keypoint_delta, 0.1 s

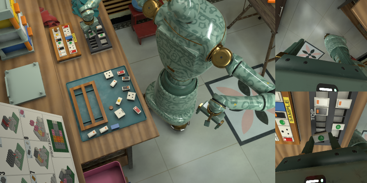R -299 1344 1136, -1 100 1, 80 0 60, 48. L 373 1227 475, 0 100 0, -72 0 70, 110. Base. Camera 2214, 1 89 46, 100 -1 0

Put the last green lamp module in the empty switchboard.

R484509536503501516498501482 L500500500 B500500500
